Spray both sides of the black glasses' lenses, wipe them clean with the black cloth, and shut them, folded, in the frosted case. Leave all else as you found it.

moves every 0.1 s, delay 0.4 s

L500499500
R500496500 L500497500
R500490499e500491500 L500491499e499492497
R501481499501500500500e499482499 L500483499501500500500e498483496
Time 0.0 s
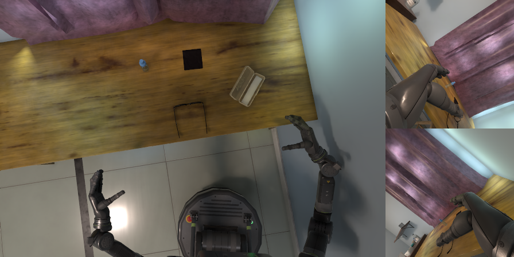C584 R586780276402488514516483597096t515488623i521606624m504606625r487607622l472604602e631825176 L418778230562486577578496437096t515512623i521394624m504394625r487393622l472396602e450830130

R501475498e498474498 L501475498e497476495
R500472499e499472499 L501472499e495474496
R500471500e500471500 L501471500e493474496
R500474501e499473499 L500474501e495475497
R501478501e498474498 L500477500e498477497
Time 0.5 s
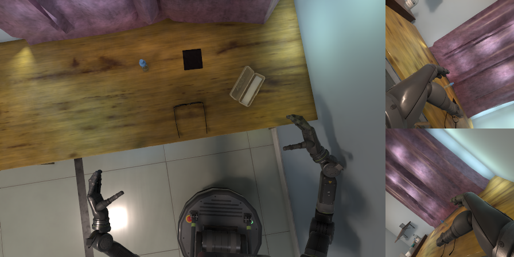C584 R586775276402488514516482597096t515488623i521606624m504606625r487607622l472604602e631821176 L417773230562485577578497437096t515512623i521394624m504394625r487393622l472396602e449827129

R500479500e497475498 L500478500e499477498
R500479500e498475498 L500478501e499477498
R500478501e498475498 L500478501e498477498
R501479501e498475499 L501479501e499477497
R501480501e498475499 L501478501e498477497
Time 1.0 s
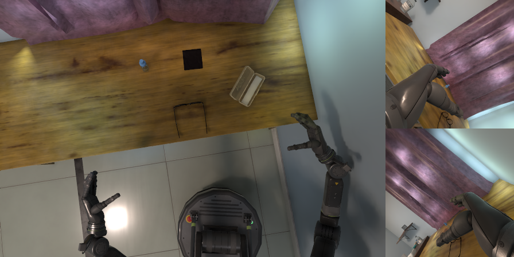C584 R586762276402488514516482597096t515488623i521606624m504606625r487607622l472604602e631808175 L418760230562485577578497437096t515512623i521394624m504394625r487393622l472396602e447815128

R501481501e498476498 L501479501e498477498
R500481501e498476499 L500479501e499477498
R500485501499500500500e497477498 L500484501499500500500e502478497
R500491501e497483498 L501490501e502483497
Le501492497
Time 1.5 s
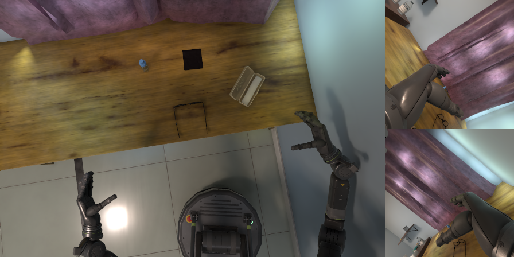C584 R586751276402488514516482597096t515488623i521606624m504606625r487607622l472604602e630795175 L418749230562485577578497437096t515512623i521394624m504394625r487393622l472396602e446803126

hold
L500499501
hold
hold
hold
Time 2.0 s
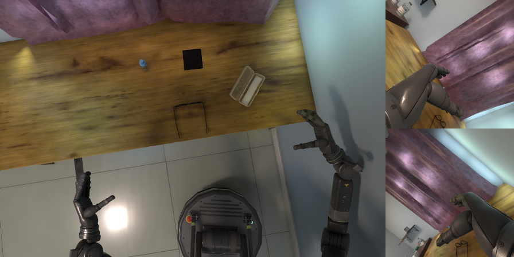C584 R586746276402488514516483597096t515488623i521606624m504606625r487607622l472604602e628786174 L418744230562486577578496437096t515512623i521394624m504394625r487393622l472396602e446794125

B504503502
B511510506
B520519510
B528526514
B534532517
B540537520
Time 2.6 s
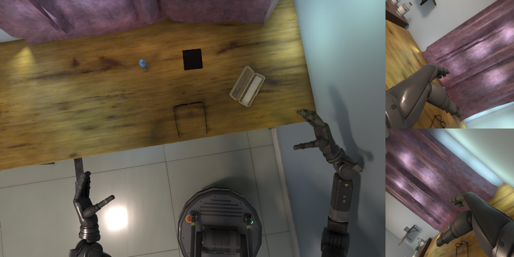C584 R586746276402488514516483597096t515488623i521606624m504606625r487607622l472604602e628786175 L417744230562486577578496437096t515512623i521394624m504394625r487393622l472396602e446794126

B544541522
B546543523
B546544524
R500499500 B546544524
B544542523
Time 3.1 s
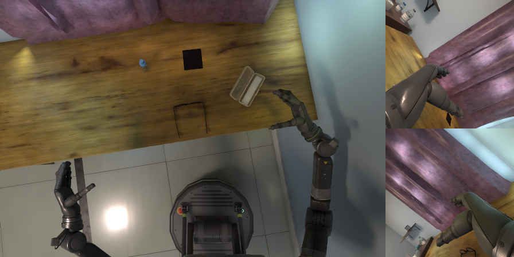C584 R563746296401488508510483598096t515488623i521606624m504606625r487607622l472604602e611786197 L398744241557486581581496442096t515512623i521394624m504394625r487393622l472396602e432794137

B541539520
B537534518
B530528515
B522520512
B514513507
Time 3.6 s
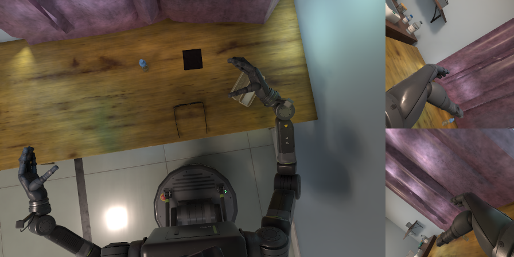C584 R525746324401488499501483599096t515488623i521606624m504606625r487607622l472604602e583786229 L366745254550486586586496449096t515512623i521394624m504394625r487393622l472396602e410794154

B506506503
hold
hold
hold
hold
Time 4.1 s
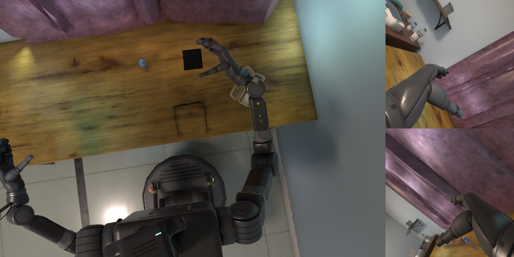C584 R502746339401488494496483598096t515488623i521606624m504606625r487607622l472604602e565786247 L347745261545486588589496454096t515512623i521394624m504394625r487393622l472396602e396794163

hold
hold
hold
hold
hold
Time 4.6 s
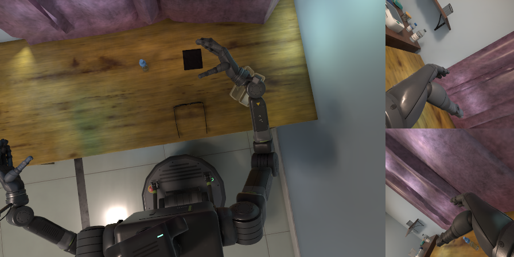C584 R503746339401488494496483598096t515488623i521606624m504606625r487607622l472604602e565786247 L347744260545486588589496454096t515512623i521394624m504394625r487393622l472396602e396794163

Ri501500500r500494501l500499500
Ri502500500m501500500r500467498l502482507
Rm502500500r502439474l505451500
Ri502500500m502500500r502446453l507438474
Rr504471452l505458454
Rr502493474
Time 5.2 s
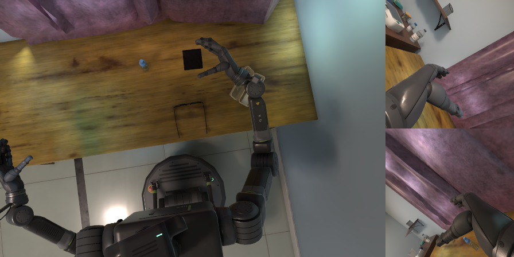C584 R502746339401488494496483598096t515488623i521606624m504606625r487605622l472604602e565786247 L347744260545486588589496454096t515512623i521394624m504394625r487393622l472396602e395794163

Rr500499492l501500481
Rr500500495l501501493
Rr500501496 Lt504498501i500498499
Lt531479502i501490496m500493499r500498499
Lt555449491i503474485m500482496r499488496l498496498
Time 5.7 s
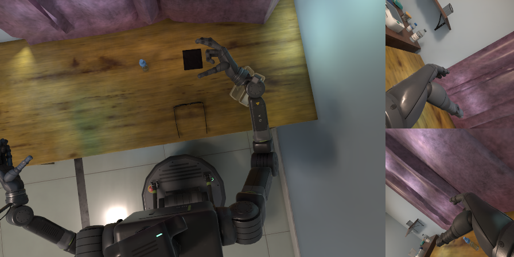C584 R502746339401488494496483598096t515488623i524605624m506606625r490539571l478539565e565786247 L347744260545486588589496454096t515512623i521394624m504394625r487393622l472396602e395794163

Lt553422471i505467477m500469489r497480491l494491493
Lt518413454i505473478m500464480r496468480l490485487
Lt488434461i503483483m500477485r496476483l491485485
Li501493492m501488490r498487488
Lt490489493i499499499m501496496r499499499l497497496
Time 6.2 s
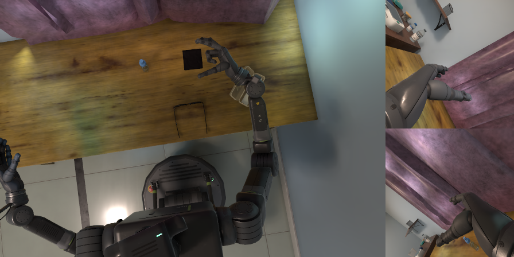C584 R502746339401488494496483598096t515488623i524605624m506606625r490540567l479539560e565786247 L347744260545486588589496454085t561479621i523378616m504380623r487385619l471394601e396794163

Lt496503503i494519516m500515512r500506505l498497497
Lt493517511i491552527m499564520r502541520l501517511
Lt483531512i493578522m500598491r505585505l509556511
Lt472541503i497565507m502582455r507590463l515577484
Lt471537494i500537497m497540455r505555449l513557458
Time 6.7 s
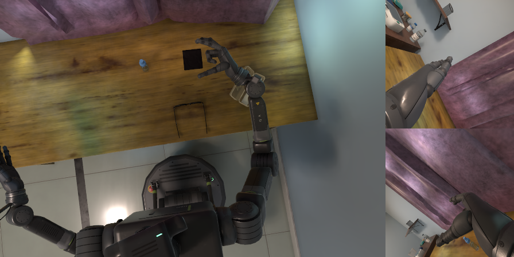C584 R502746339401488494496483598096t515488623i524605624m506606625r490540567l479539560e565786247 L347744260545486588589496454031t561400576i526359601m505350605r483358601l461381590e395794163

Lt480525492i499506498m500510474l510522461
Lt490512496i500502499m501501492
Lt492508497i499498500m501500496r500500494l501500495
Lt492505497
R500499501499500501500 Lt492506497i499494501
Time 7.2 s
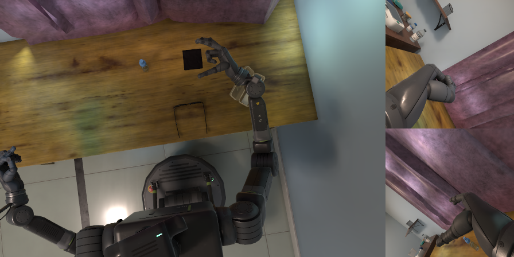C584 R502746339401488494496483598096t515488623i524605624m506606625r490540567l479539560e565786247 L347744260545486588589496454000t533442586i518449625m505455582r490459580l475459579e396794163

R500497501498500503500 Lt492506498i498492501
R501494501496499505500 Lt493505497
R501492501494498507500 Lt494504496
R502490501492498509500 Lt498502498
R502488501489498512500 Li499496502
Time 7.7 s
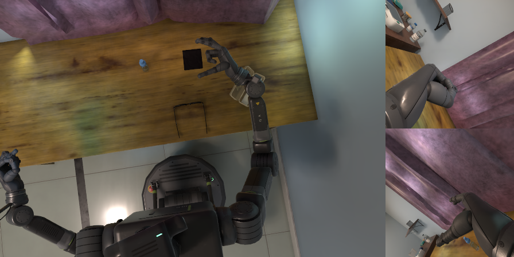C584 R502746339401487494496483599096t515488623i524605624m506606625r490540567l479539560e565786247 L347744260545486588589496454000t530452585i519461621m506456574r490460566l478461560e396794163

R502486502487497514500 Lt499500499i499499501
R503485502486496516500 Li499498502
R504483502485495518500 Lt499499499i500502500
R505482503483495520500
R506481503481494522500 Lt499499499i500503499
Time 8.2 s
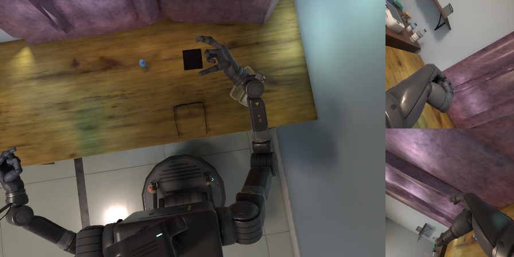C584 R503741339404471494494496600096t515488623i524605624m506606625r490540567l479539560e564786247 L347744260545486588589496454000t522457582i517451624m506456574r490460566l478461560e396794163

R507481504479492524500 Li500503500
R508482504478490526500
R508482505477489528500
R509483506476488529500 Li500499501
R510484507475487531500
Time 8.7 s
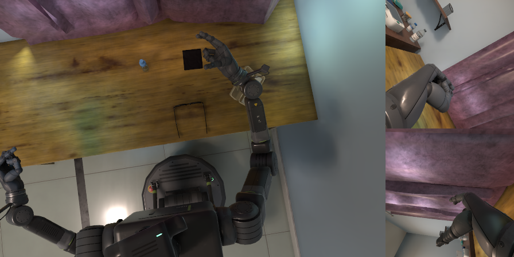C584 R506731340420440498482521596096t515488623i524605624m506606625r490540567l479539560e564786247 L347744260545486588589496454000t521456580i517453624m506456574r490460566l478461560e396794163

R510486507474485532500e497501500
R509489507474483533500e496502500
R509491507473482535500e497501500
R507494507473481535500e499501500
R507496507473480536500e499500500
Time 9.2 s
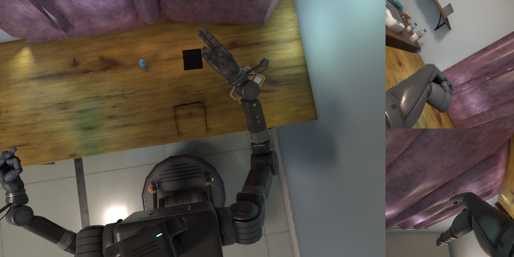C584 R511721344456412517449540576096t515488623i524605624m506606625r490540567l479539560e565786248 L347744260545486588589496454000t521456580i518454624m506456574r490460566l478461560e396794163

R505498507473479537500e499501501
R503500507473478538500e498500501
R500506508471478539500e497501500
R497513508469480542500
R494521508466482544500
